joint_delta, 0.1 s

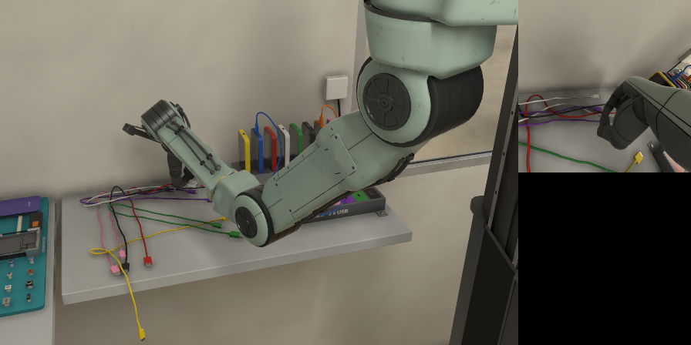R joints 51 37 71 -32 -87 67, 440 -607 899, 10 -6 -99, -51 -86 0, 0, tips 23 48 130, 26 62 131, 8 54 75, -14 52 67. Torso joints 645. Camera 285 672 1612, -2 -88 -47, -100 2 -1

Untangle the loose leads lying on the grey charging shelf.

R491534476511506470500t502516490i503485490m500500500r500500500
